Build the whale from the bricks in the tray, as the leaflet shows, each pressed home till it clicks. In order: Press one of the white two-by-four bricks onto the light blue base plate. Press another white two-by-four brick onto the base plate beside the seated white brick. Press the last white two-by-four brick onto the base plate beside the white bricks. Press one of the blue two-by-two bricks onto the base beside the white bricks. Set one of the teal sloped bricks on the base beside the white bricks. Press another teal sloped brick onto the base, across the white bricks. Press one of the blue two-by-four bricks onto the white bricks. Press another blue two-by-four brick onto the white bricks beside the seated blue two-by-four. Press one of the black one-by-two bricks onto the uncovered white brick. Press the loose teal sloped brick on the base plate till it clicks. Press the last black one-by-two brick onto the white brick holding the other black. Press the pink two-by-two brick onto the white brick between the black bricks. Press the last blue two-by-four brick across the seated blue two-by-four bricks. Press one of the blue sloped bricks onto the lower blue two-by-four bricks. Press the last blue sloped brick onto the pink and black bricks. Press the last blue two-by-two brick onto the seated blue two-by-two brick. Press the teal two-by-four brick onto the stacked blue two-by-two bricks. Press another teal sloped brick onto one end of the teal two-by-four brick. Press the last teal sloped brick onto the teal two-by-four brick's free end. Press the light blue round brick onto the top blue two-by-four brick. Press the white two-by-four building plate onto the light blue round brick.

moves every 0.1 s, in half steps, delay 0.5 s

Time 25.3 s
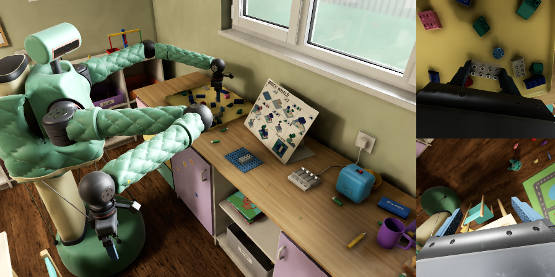C535 R425691388500600500524500403110e484651496 L512729672500600501493500400063e400663731

L518496395498522499500e563506435
L518496395498522499500
L518498395500522500500
L517498393500522500500
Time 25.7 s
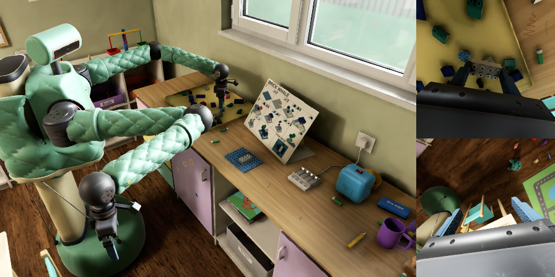C535 R426691388500600500524500403110e484652495 L517728649500600500477500403063e412663721

L516500394499522497500e560510420
L517498399499522497500e555504420
L517496399500522500500e553510415
L518500395500522500500e551516411
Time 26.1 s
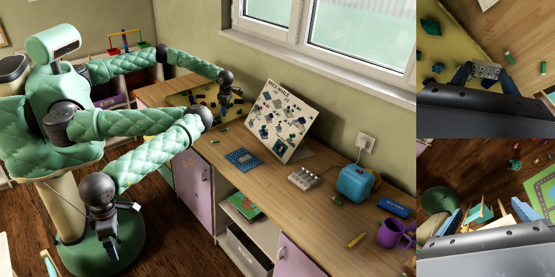C535 R426691388500600500524500403110e484651496 L521728626499600500461500408063e425663708

L519500393499522497500e551514405
L518504395499522497500e548514403
L517502397500522500500e542514402
L516502396500522500500e539512399
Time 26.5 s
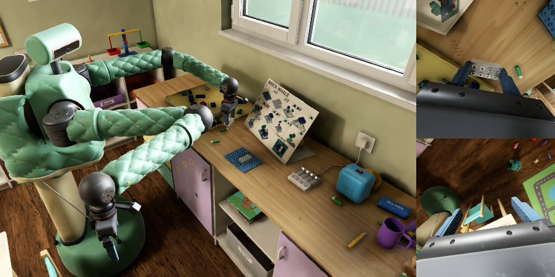C535 R426691388500600500524500403110e484651496 L526729603499600500446500416063e436664692

L516506394498522499500e537518393
L518510400499520497500e533518393
L516512401499520497500e530518390
L511516419500518500500
